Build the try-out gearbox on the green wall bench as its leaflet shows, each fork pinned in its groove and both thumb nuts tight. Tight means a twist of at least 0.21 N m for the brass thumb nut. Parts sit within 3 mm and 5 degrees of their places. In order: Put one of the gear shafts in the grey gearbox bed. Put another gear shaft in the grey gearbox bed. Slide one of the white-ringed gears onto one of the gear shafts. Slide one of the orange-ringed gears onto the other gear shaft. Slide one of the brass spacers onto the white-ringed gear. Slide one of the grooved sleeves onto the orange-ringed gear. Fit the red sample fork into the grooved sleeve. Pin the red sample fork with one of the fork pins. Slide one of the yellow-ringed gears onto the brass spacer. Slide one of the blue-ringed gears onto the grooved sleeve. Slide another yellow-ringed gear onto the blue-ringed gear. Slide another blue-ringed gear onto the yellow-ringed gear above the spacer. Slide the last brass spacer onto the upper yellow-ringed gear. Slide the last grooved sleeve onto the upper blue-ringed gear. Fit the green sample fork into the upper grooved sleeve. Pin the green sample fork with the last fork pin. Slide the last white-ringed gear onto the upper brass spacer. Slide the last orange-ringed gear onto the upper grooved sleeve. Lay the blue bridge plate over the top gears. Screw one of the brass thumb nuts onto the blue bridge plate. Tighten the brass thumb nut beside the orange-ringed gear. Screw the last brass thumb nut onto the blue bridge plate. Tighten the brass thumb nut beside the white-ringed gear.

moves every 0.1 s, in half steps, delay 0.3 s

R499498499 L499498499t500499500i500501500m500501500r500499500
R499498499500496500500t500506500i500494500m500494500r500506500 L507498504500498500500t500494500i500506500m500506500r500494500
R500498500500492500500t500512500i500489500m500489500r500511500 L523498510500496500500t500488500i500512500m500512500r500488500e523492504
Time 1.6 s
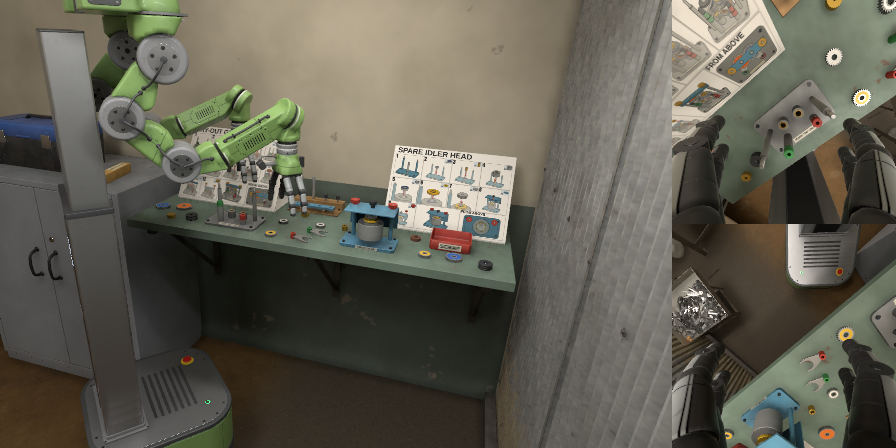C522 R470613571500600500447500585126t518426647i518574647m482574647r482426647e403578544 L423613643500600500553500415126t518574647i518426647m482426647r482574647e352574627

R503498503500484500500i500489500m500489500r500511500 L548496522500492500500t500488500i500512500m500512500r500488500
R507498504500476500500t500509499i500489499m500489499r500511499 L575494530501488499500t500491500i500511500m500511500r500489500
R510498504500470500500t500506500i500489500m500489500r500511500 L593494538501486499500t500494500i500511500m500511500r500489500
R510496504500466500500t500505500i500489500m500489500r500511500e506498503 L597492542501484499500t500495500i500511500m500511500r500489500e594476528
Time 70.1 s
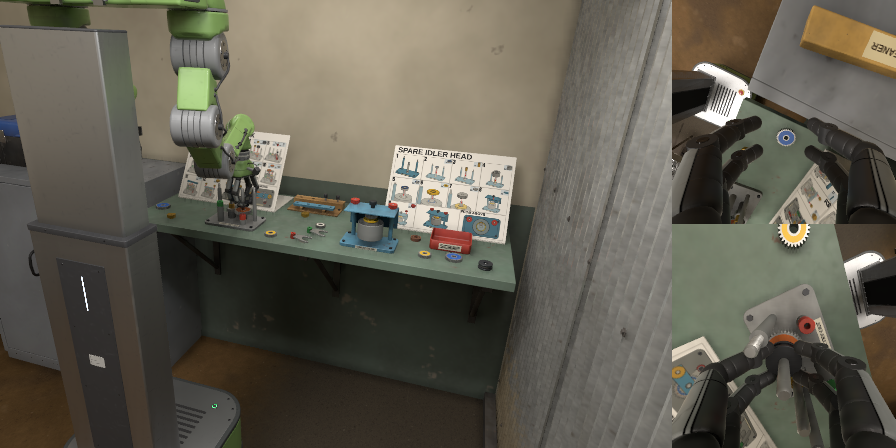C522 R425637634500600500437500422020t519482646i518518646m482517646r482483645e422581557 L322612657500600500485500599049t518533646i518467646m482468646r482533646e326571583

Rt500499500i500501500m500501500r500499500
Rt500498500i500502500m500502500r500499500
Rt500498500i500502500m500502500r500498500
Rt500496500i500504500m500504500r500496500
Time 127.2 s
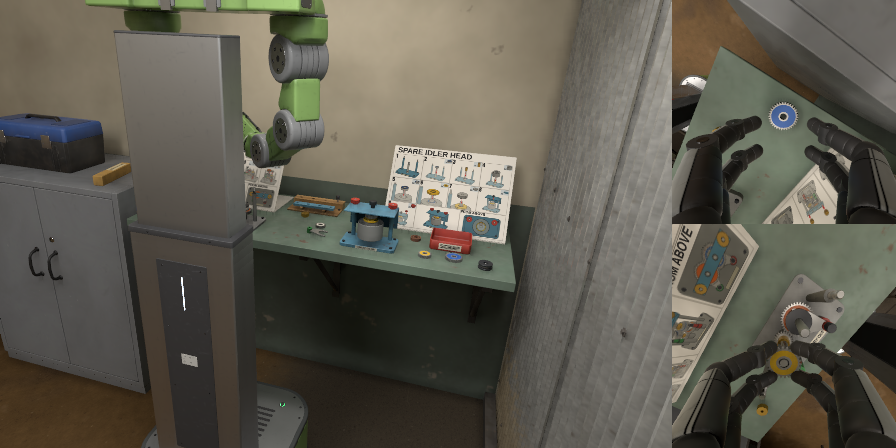C522 R415625637501600500532500405013t519486646i518515645m482515646r482484645e458576575 L344632662500600500477500597050t518533646i518467646m482468646r482533646e376579592

R502534498i502487495m502484493r502515494
R502522498i502487495m502484493r502515494
R500512496t499507497i501490496m501488495r501511496
R502504498t500503499i500497499m500496499r500504499
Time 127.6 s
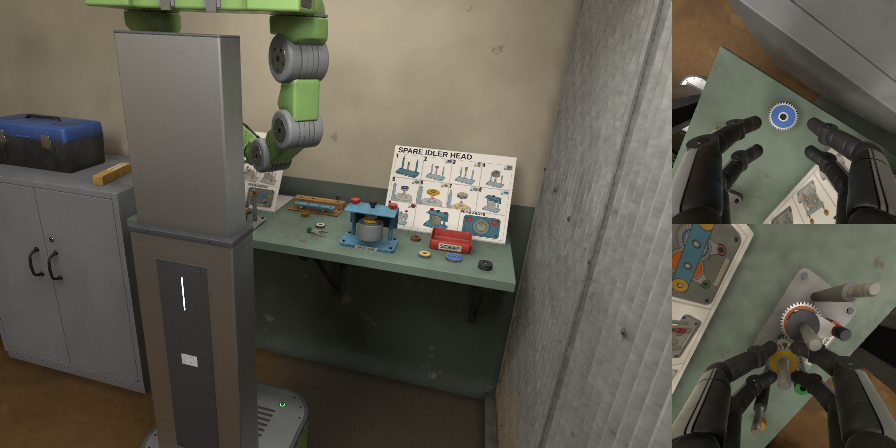C522 R415633637501600500532500405013t519486646i518515645m482515646r482484645e458578575 L344632662500600500477500597050t518533646i518467646m482468646r482533646e376579592

R502500498t500499500i500501500m500501500r500499500
Rt500499500i500501500m500501500r500499500
Rt500498500i500501500m500501500r500498500
Rt500498500i500502500m500502500r500498500
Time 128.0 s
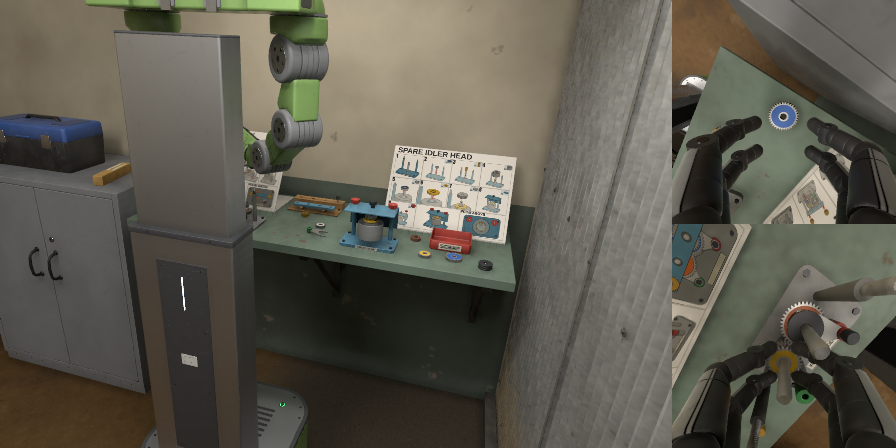C522 R414635638500600500532500405015t519485646i518516645m482516646r482484646e459579574 L344632662500600500477500597050t518533646i518467646m482468646r482533646e376579592

Rt500496500i500504500m500504500r500496500
Rt500496500i500505500r500496500
Rt500498500r500498500
Ri500504500
Rr500501500
hold
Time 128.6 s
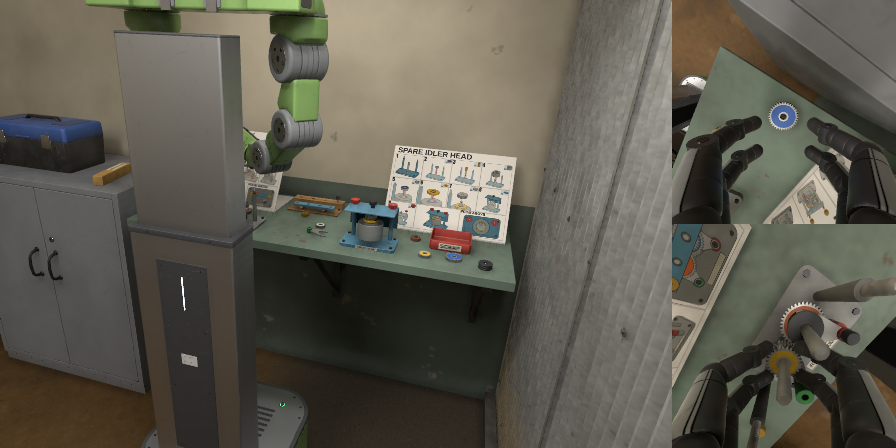C522 R414636637501600500532500405024t519480646i518520645m482521646r482479646e459579574 L344632662500600500477500597050t518533646i518467646m482468646r482533646e376579592

hold
R502482498i500501501 L502510498
R502462498i500500501 L502524498
R500438498t500498500i500499501r500499500 L502538498
R504420498t499496500i500501500m500503500r500496500 L504544500
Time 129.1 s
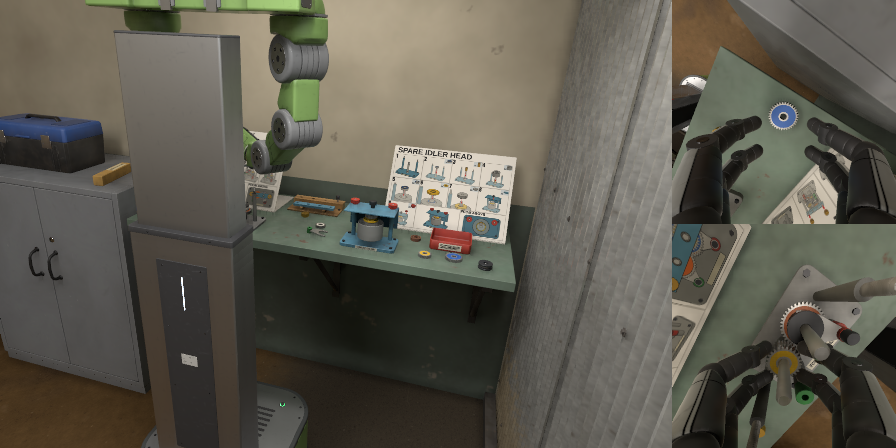C522 R415634637500600500532500405027t519480646i518523645m482521646r482479646e459579574 L344633662500600500477500597050t518533646i518467646m482468646r482533646e376579592

R518420498500504500500t499495500i500502500m500504500 L502534498
R538430498500510500500t499496501r500496501 L502518498
R570456498498520498500i500502501 L502508498
R598480497498528498500
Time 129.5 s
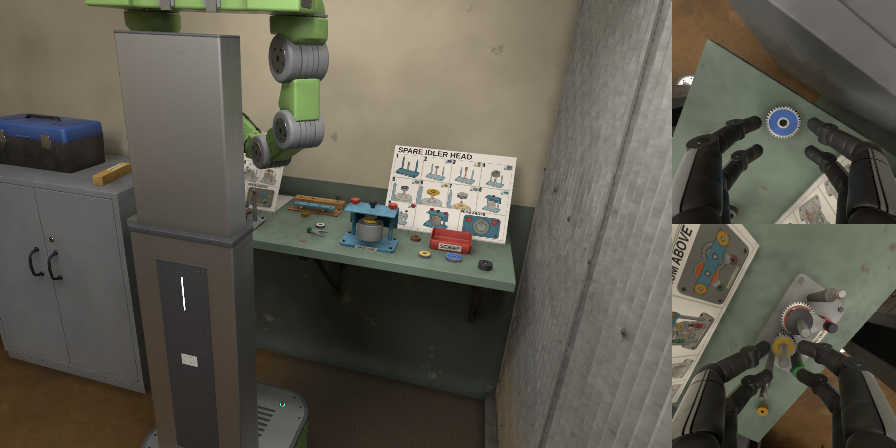C522 R415621637500600501531501405030t519477646i518523646m482523646r482477646e458576575 L345641663500600500477500597050t518533646i518467646m482468646r482533646e376581592

R610490498498532500500
R612492497500532500500
R612492497500532498500
R610492498498532498500
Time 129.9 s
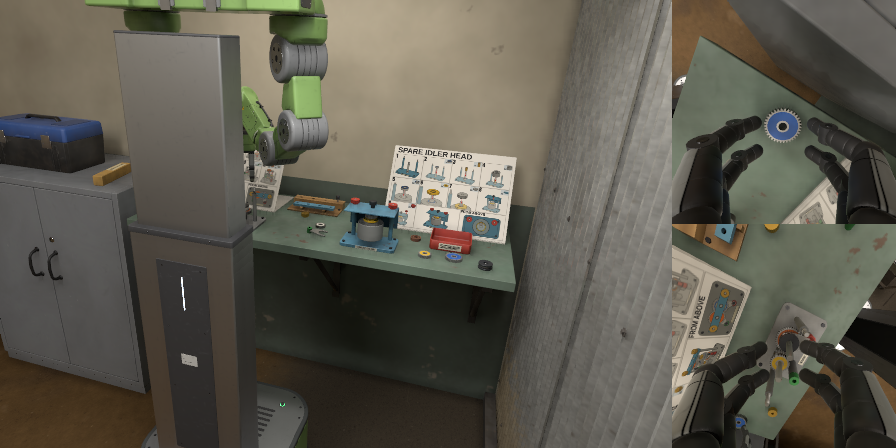C522 R431613637500600500515500401035t518474647i518525647m482525646r482474647e464573572 L345643663500600500477500597050t518533646i518467646m482468646r482533646e376582592

R611492500498532498500
R613492499500532498500
R612490497500530498500
R612492497500532498500
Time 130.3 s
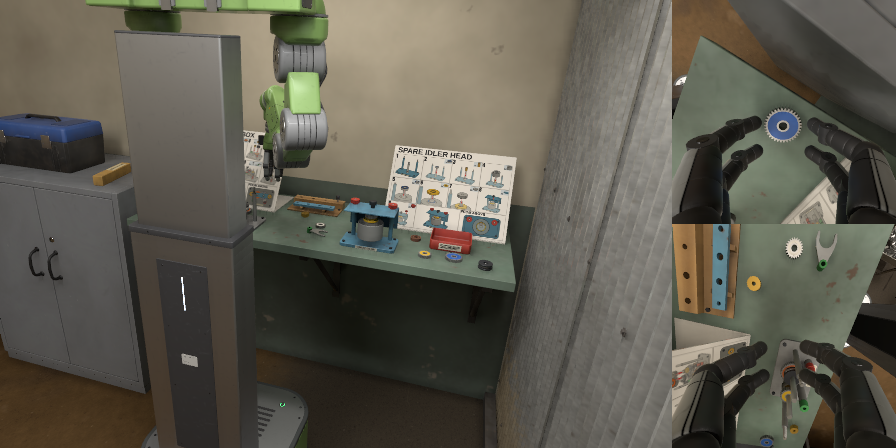C522 R458611637499600500488500401035t518474647i518526647m482525646r482474647e475573566 L345643662500600500477500597050t518533646i518467646m482468646r482533646e376582592

R612492497500532496500
R612492495500532498500
R612490495500532498500
R612492492500532498500
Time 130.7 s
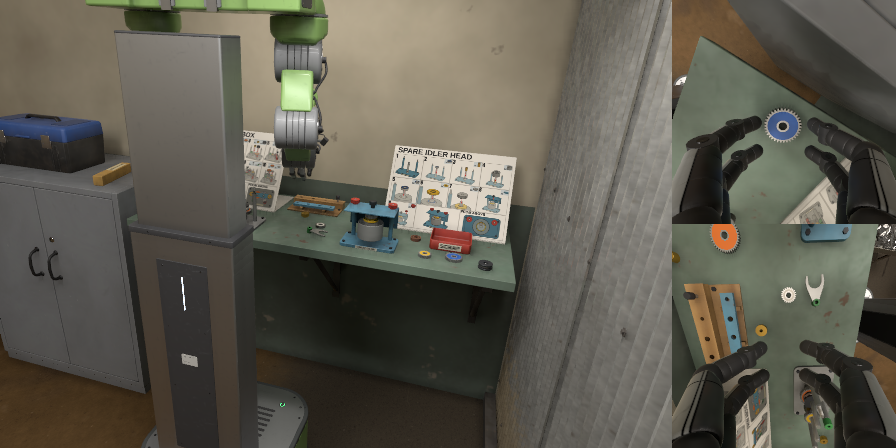C522 R482609637500600500466500406035t518474647i518526647m482525646r482474647e480572564 L345643662500600500477500597050t518533646i518467646m482468646r482533646e376582592

R611492484500532498500
R608492474500532498500
R604494460500534498500
R599496449500534498500
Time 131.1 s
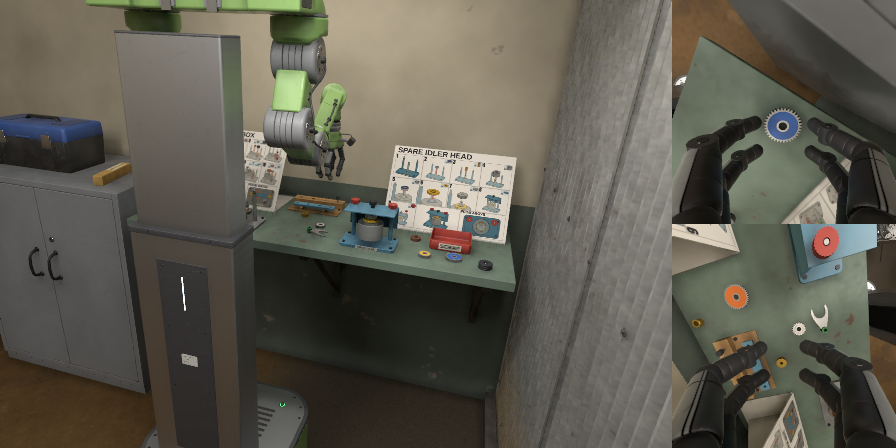C522 R506607635499600500444500417035t518474647i518526647m482525646r482474647e485570565 L345643663500600500477500597050t518533646i518467646m482468646r482533646e376582592

R594498437500534498500
R589498432500532498500
R585500430500532498500
R583500428498532498500 L500500498
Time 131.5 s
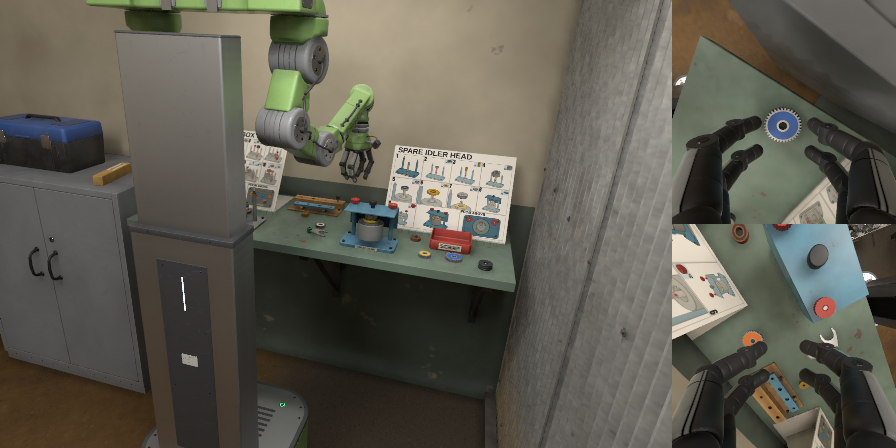C522 R528607625499600500425500434035t518474647i518526647m482525646r482474647e490569563 L345643662500600500477500597050t518533646i518467646m482468646r482533646e376582592

R582500426498532498500
R584500426498532498500
R582506426500532498500
R580514427500532498500
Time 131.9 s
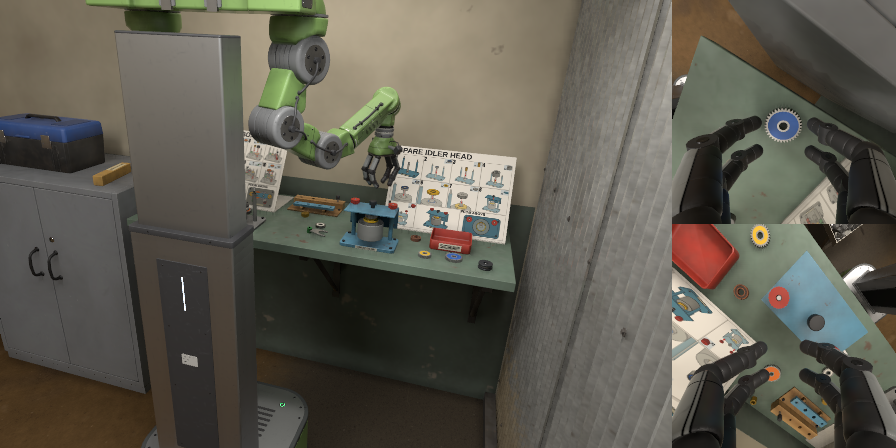C522 R543607612500600500413500451035t518474647i518526647m482525646r482474647e493569560 L345643662500600500477500597050t518533646i518467646m482468646r482533646e376582592

R574530427498530498500
R569546430498526498500
R559562435500522498500
R550572440500520498500
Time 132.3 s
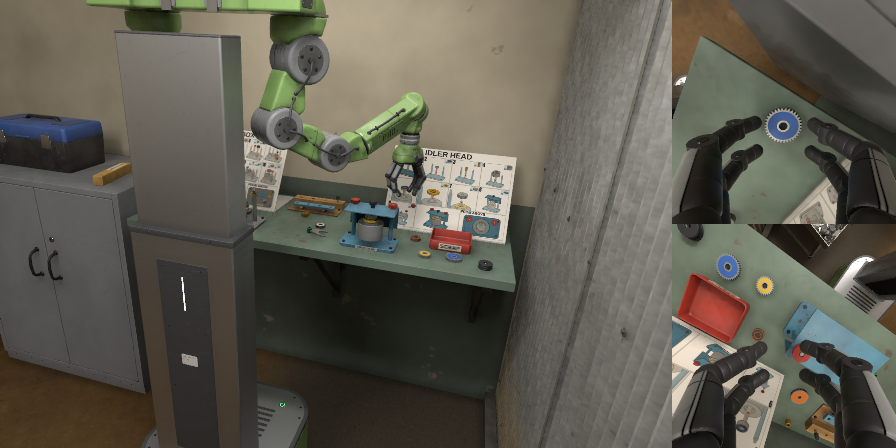C522 R561609596500600501404500473035t518474647i518526647m482525646r482474647e498570558 L345643662500600500477500597050t518533646i518467646m482468646r482533646e376582592

R539570449500516498500
R528558461500512498500
R515542476500508498500
R507528489
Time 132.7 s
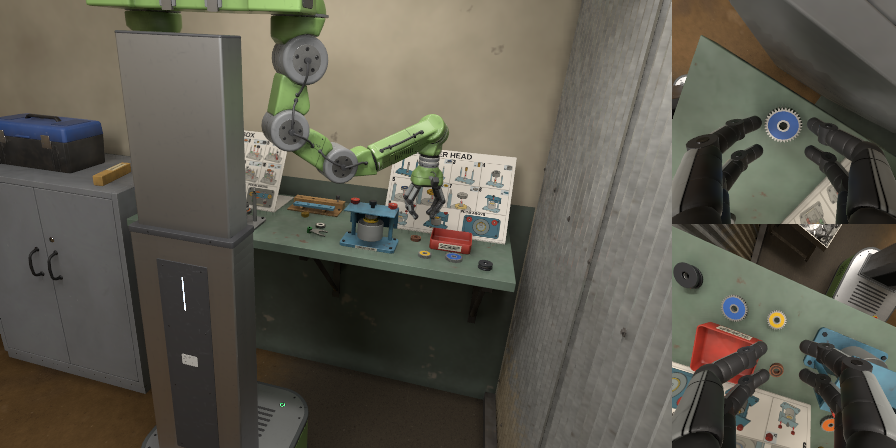C522 R574625581499600500400499491035t518474647i518525647m482525646r482474647e505579555 L345643662500600500477500597050t518533646i518467646m482468646r482533646e376582592

R502514496
hold
hold
hold
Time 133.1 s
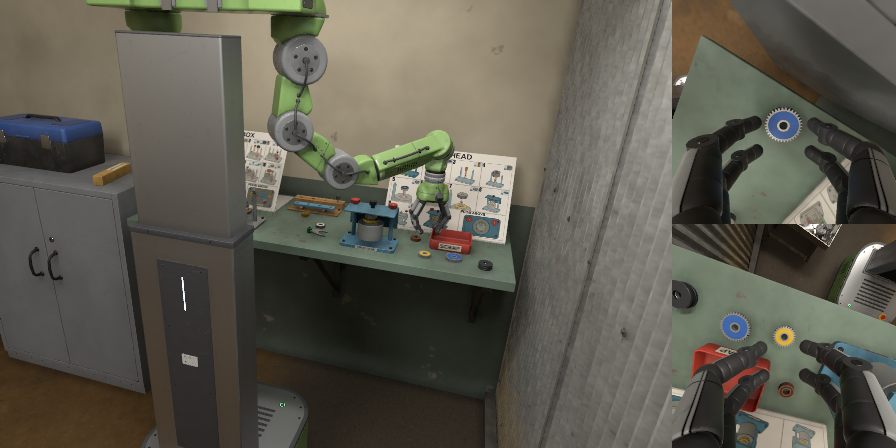C522 R577632578500600500400500494035t518474647i518525647m482525646r482474647e505581554 L345643662500600500477500597050t518533646i518467646m482468646r482533646e376582592

hold
R498498500
hold
L498500500
R498500498
hold
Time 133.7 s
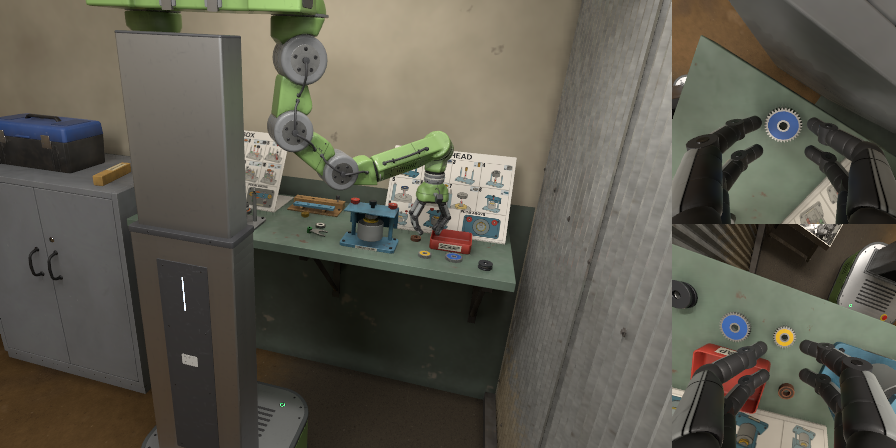C522 R577632578500600500400500494035t518474647i518525647m482525646r482474647e505581554 L345643662500600500477500597050t518533646i518467646m482468646r482533646e376582592

hold
L498508496
L498520496
L498530496
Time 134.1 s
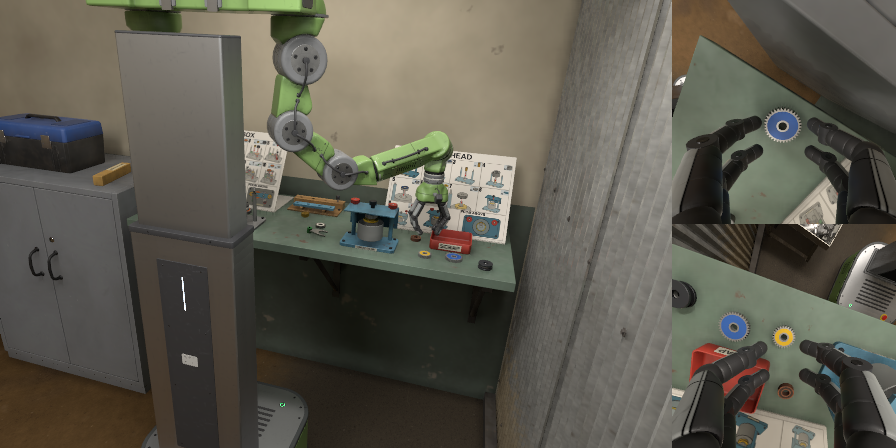C522 R576632578500600500400500494035t518474647i518525647m482525646r482474647e505581554 L345643663500600500477500597050t518533646i518467646m482468646r482533646e376582592

L500532498t500498500i500502500m500502500r500498500
L500524498t500492500i500508500m500508500r500492500
L500516498t500498500i500503500m500503500r500497500
L498508498t500493499i500512498m500512498r500488498
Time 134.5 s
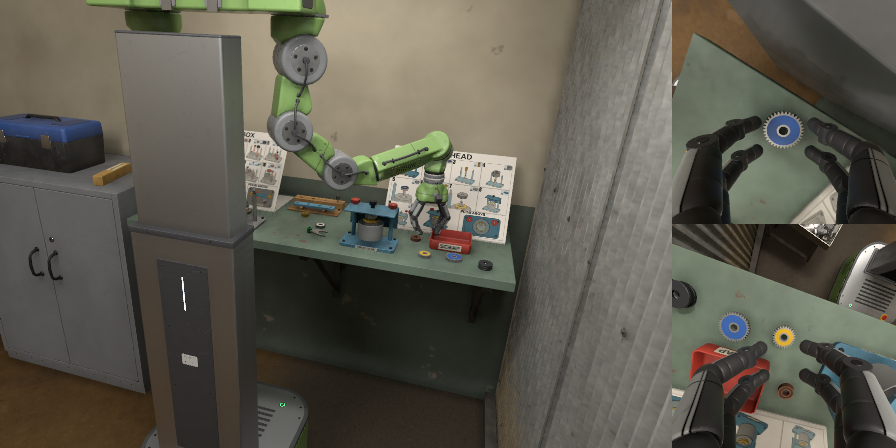C522 R576632578500600500400500494035t518474647i518525647m482525646r482474647e505581554 L344648662500600500477500597050t518533646i518467646m482468646r482533646e376584592

Lt500497500i500502500m500503500r500497500
Lt500496500i500504500m500499500r500496500
Li500503500m500503500r500497500
Lt500491497i500514496m500514496r500486496
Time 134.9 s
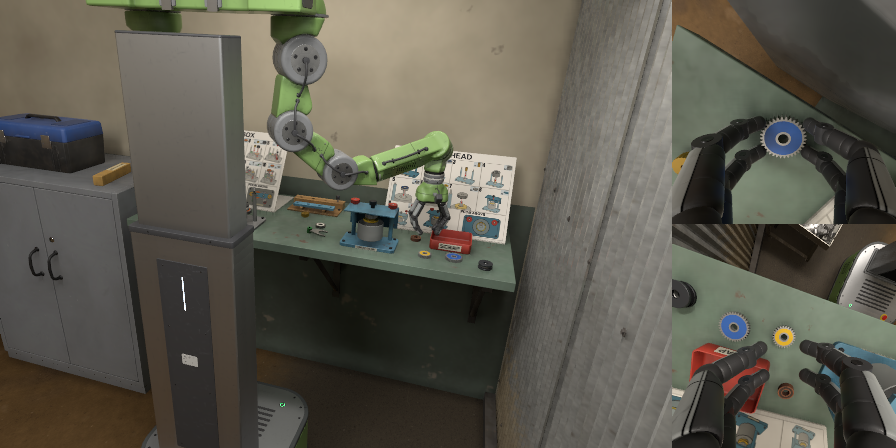C522 R577632578500600500400500494035t518474647i518525647m482525646r482474647e505581554 L344651662500600500477500597036t518527646i518475646m482474646r482526646e376584592

L500490498t500485495i500523492m500524492r500478492
L502474498t500489496i500518494m500518494r500483494
L516454498500502500500t500490497i500516495m500516495
L536440500r500483495
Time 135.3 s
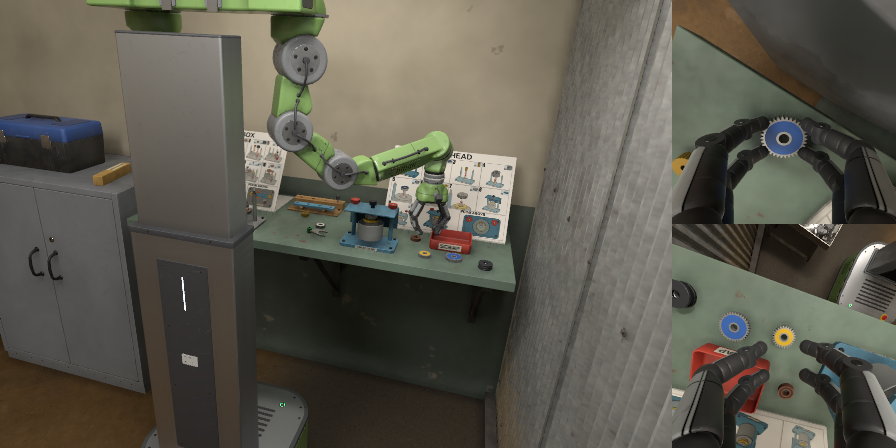C522 R576632578500600500400500494035t518474647i518525647m482525646r482474647e505581554 L344651662500600500476500597032t518525646i518477646m482476646r482524646e376584592

L564444501500504500500t500488496i500518494m500518494r500480493
L587454500500506498500t499486496i500521493m500521493r500478492
L595460499500506498500t499485495i500523491m500523492r500475491
L595460501500506500500
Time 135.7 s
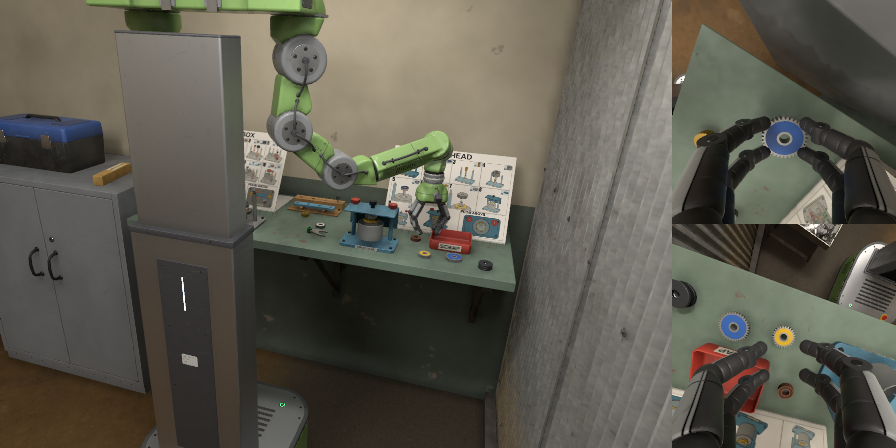C522 R576632578500600500400500494035t518474647i518525647m482525646r482474647e505581554 L350641662500600500477500597030t519524646i518477646m482477646r482524646e377583591

L597462501500508498500i500522492m500522492r500476491
L597462501500508498500t499486495i500521492m500521492r500478492
L595462499498506498500
L594462495498506498500t499487496i500520493m500520493r500479493
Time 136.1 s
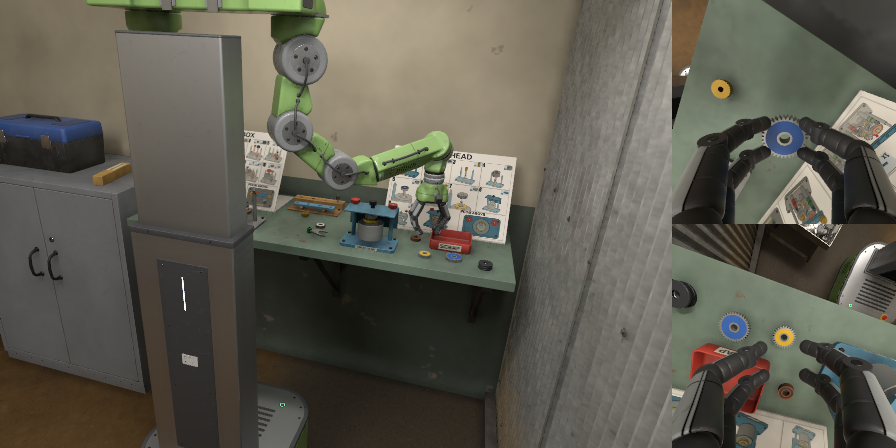C522 R577632578500600500400500494035t518474647i518525647m482525646r482474647e505581554 L373631663500600501483499599029t519524646i518478646m482477646r482523646e383581587

L593464488500506498500
L594466475500506498500
L590468462500506498500
L585470452500506498500
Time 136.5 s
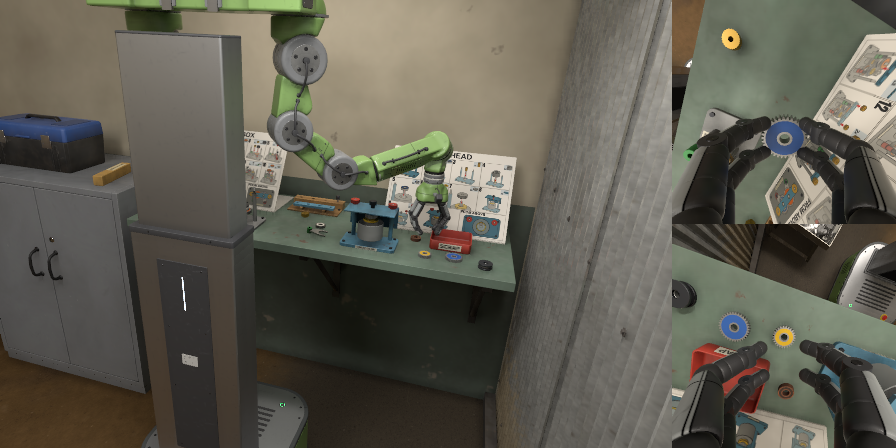C522 R577632578500600500400500494035t518474647i518525647m482525646r482474647e505581554 L394624662499600500488500599030t519524646i518478646m482477646r482524646e386579587

L580474443500508498500t499488496i500519493m500519493r500480493
Re500502500 L575478435500508498500e501486470
Re500504500 L571480432498506498500m501518494e497482470
Re500504500 L569482432498506498500r501479492e495480474
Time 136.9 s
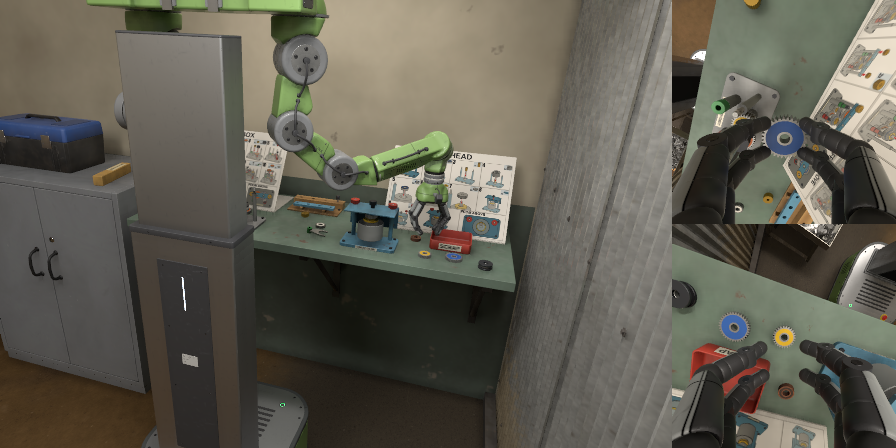C522 R577632578500600500400500494035t518474647i518525647m482525646r482474647e505581554 L413617652499600501493499600030t519524646i518478646m482477646r482524646e388577582

Re500504500 L560486439e494484481
L545492453500504498500e497494488
L525502471e497504494
L509510489e500506498
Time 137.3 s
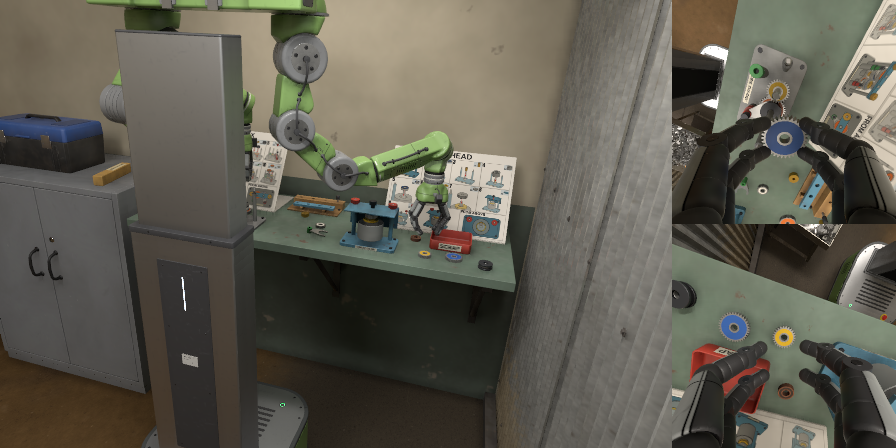C522 R577632578500600500400500494035t518474647i518525647m482525646r482474647e505582554 L427614639499600501497499600030t519524646i518478646m482477646r482524646e387574577

L500510496
L498504498498500498500
hold
R498498498
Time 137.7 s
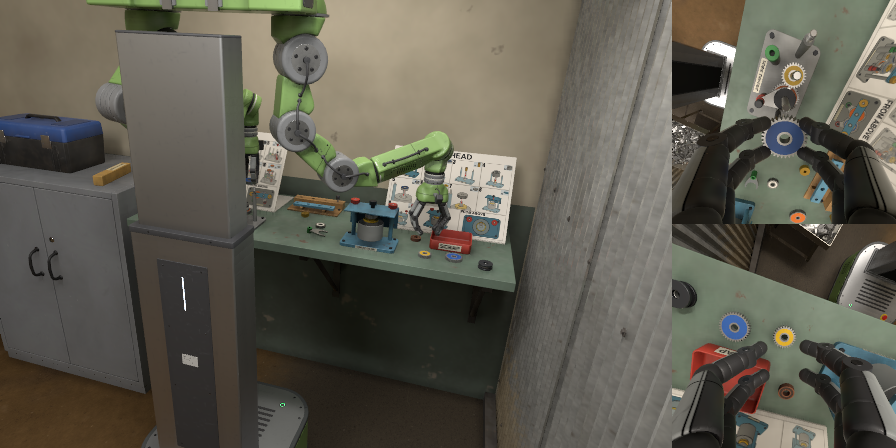C522 R577632578500600500400500494035t518474647i518525647m482525646r482474647e505583554 L432615634500600500498499600030t519524646i518478646m482477646r482524646e386574575

L498500498
hold
hold
hold
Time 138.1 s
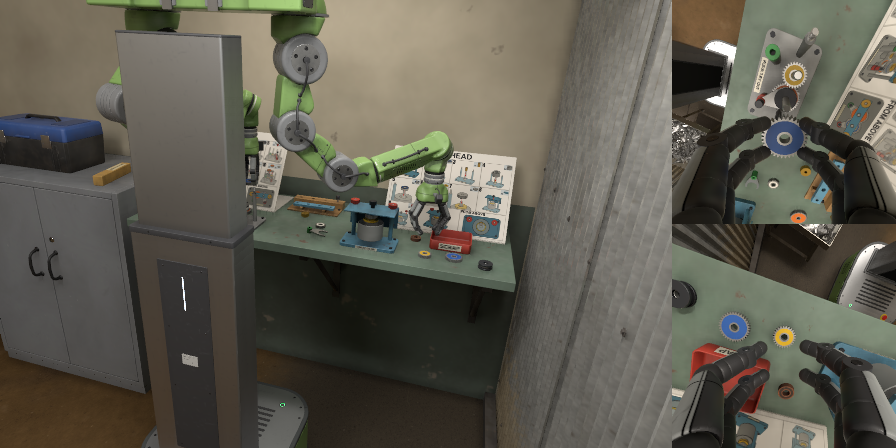C522 R577632578500600500400500494035t518474647i518525647m482525646r482474647e505583554 L432616634500600500498500600030t519524646i518478646m482477646r482524646e386574575

hold
Li501519493m501519493r501480493
L496498498
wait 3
L488498499i501519493m501519493r501479492
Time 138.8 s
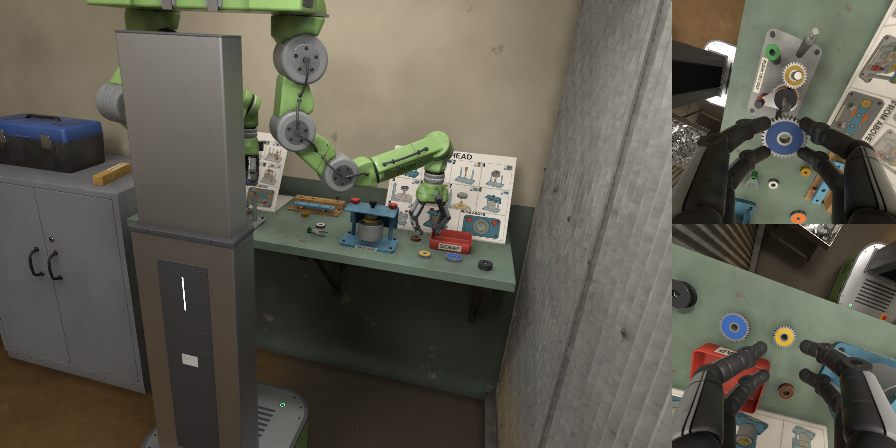C522 R577632578500600500400500494035t518474647i518525647m482525646r482474647e505583554 L432616634500600500498500600030t519524646i518478646m482477646r482524646e386574575

L478498498
L472498499i501519493m501519494r501480493
L472500499502500502500i501519493m501519494r501480493
L478504498i501519493m501519494r501480493
L484510498i501519493m501519493r501480493
